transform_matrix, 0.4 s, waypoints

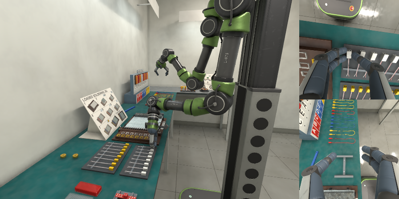R 446 -562 370, -1 -63 -78, -100 -7 7, 62, tips 0 -40 146, 12 39 146, -12 39 147. L 401 137 26, 0 0 -100, -3 100 0, 10, tips 0 14 146, 12 -14 147, -12 -13 147. Base. Camera 258 905 481, 20 -95 -24, -98 -20 0
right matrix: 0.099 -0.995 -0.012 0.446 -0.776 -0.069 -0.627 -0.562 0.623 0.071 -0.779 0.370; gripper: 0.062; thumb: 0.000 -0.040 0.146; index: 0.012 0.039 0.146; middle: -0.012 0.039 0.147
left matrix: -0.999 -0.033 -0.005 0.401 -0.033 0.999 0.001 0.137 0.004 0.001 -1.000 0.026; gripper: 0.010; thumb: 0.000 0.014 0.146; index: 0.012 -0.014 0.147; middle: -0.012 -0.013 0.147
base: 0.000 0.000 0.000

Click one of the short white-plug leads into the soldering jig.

right matrix: 0.098 -0.995 -0.012 0.446 -0.776 -0.069 -0.627 -0.562 0.623 0.071 -0.779 0.370; thumb: 0.000 -0.040 0.145
left matrix: -0.999 -0.034 -0.004 0.401 -0.034 0.999 0.001 0.140 0.004 0.001 -1.000 0.032; gripper: 0.000; thumb: 0.000 0.003 0.141; index: 0.012 -0.005 0.143; middle: -0.012 -0.004 0.143
